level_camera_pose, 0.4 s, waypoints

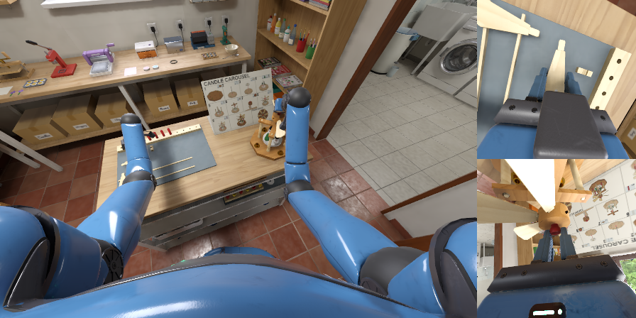R 198 482 627, -2 73 69, -100 -5 3, 18. L -542 673 485, -35 92 -19, -52 -2 86, 38. Base. Camera 1498, 0 82 58, 100 0 0
R549620407498573569400495503018 L365668371465592481448498586038 B500500500

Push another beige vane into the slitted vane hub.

R549621407473573563407497464000 L388663375466594495464492593000 B499500500
